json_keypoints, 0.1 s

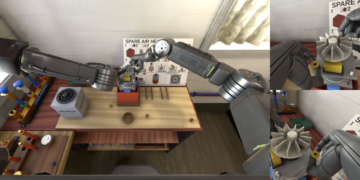R 576 8 1008, -28 36 -89, 78 63 2, 6, tips 15 26 90, 15 51 92, 5 37 53, -9 36 47, -18 35 43. L 511 73 1010, 25 -38 -89, -84 -55 0, 6, tips 14 -26 90, 15 -51 92, 5 -38 53, -9 -36 47, -18 -35 42. Base. Head 0 53. Camera 129 0 1431, 60 0 -80, 0 -100 0
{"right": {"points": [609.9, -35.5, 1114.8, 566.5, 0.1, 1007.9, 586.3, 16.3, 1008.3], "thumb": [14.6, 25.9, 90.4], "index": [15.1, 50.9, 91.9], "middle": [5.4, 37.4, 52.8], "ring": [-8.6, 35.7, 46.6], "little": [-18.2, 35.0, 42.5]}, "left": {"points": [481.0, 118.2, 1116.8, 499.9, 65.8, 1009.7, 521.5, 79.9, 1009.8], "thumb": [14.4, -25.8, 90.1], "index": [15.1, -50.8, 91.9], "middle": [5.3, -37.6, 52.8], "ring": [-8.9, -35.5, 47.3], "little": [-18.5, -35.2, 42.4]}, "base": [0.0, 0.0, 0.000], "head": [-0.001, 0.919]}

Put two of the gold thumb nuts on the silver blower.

{"right": {"points": [595.3, -42.6, 1113.1, 567.6, 4.6, 1005.8, 586.1, 12.1, 1006.2], "thumb": [15.5, 37.4, 85.7], "index": [16.9, 38.9, 85.0], "middle": [5.5, 37.4, 52.7], "ring": [-8.7, 36.0, 46.3], "little": [-17.9, 35.0, 42.5]}, "left": {"points": [494.4, 124.7, 1114.7, 500.6, 69.8, 1007.7, 519.8, 75.4, 1007.8], "thumb": [15.4, -36.7, 85.6], "index": [17.1, -39.1, 85.4], "middle": [5.3, -37.6, 52.7], "ring": [-9.1, -35.7, 47.3], "little": [-18.2, -35.2, 42.2]}}
